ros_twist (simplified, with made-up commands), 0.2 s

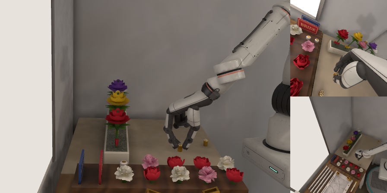R 499 9 84, 0 0 -100, 75 -66 0, 10, tips 22 50 177, 34 81 177, 9 81 178, -14 58 87, -30 57 78. Base. Camera 1029 1158 553, -32 -92 -24, -95 31 5

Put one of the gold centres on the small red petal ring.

twist: {linear: {x: 0.133, y: -0.039, z: 0.187}, angular: {x: 0.00, y: -0.01, z: 0.40}}
gripper: {position: 0.000}
thumb: {thumb_x: 0.000, thumb_y: 0.000, thumb_z: 0.000}
index: {index_x: 0.000, index_y: 0.000, index_z: 0.000}
middle: {middle_x: 0.000, middle_y: 0.000, middle_z: 0.000}
ring: {ring_x: 0.000, ring_y: 0.000, ring_z: 0.000}
little: {little_x: 0.000, little_y: 0.000, little_z: 0.000}
cmd_vel: {linear: {x: 0.000, y: 0.000}, angular: {z: 0.00}}
